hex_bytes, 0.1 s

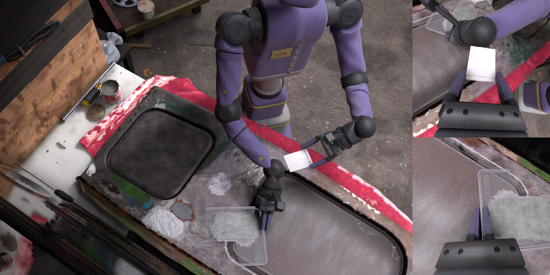R 191 1293 328, -13 57 -81, -95 -29 -6, 4. L 320 1173 510, -76 60 -24, -30 0 95, 55. Camera 1337, 1 90 44, 100 -1 0

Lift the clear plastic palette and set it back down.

84C8227C48788377C5FE880080080080080080052D
